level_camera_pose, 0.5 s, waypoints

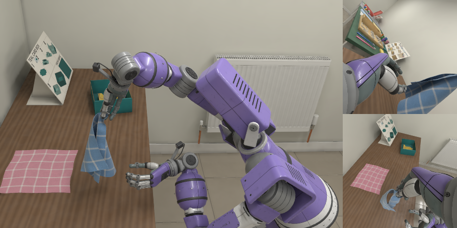R -191 676 1038, -34 89 -31, 0 32 95, 0, tips 14 46 125, 23 51 126, 6 51 128, -13 47 122. L -92 874 982, -99 -2 11, 11 1 99, 35, tips 15 -22 124, 21 -72 125, 4 -72 125, -13 -72 122. Base. Camera 1051, 3 54 84, 100 -6 0
R452669509466589469500532595000t500500500i500500500m500500500r500500500 L477719495401498511511501599035t500500500i500500500m500500500r500500500 B500500500

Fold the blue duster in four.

R451669509460587471516537591000t505534483i496478489m500486492 L477718500400496499499500600035
